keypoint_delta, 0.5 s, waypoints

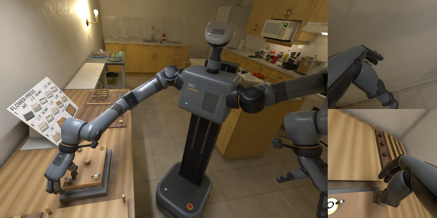R -329 585 348, 0 100 1, -37 1 -93, 39, tips 15 17 124, 26 72 125, 6 73 124, -13 40 66. L 444 432 250, 0 100 1, -42 -1 91, 96, tips 17 13 122, 29 -106 123, 6 -107 125, -18 -107 121. Camera 1548, 4 53 85, 100 -8 0

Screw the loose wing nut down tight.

R491506526499501495502500503t502504499i500501500m500500500r500501499 L500500500500501500500500500
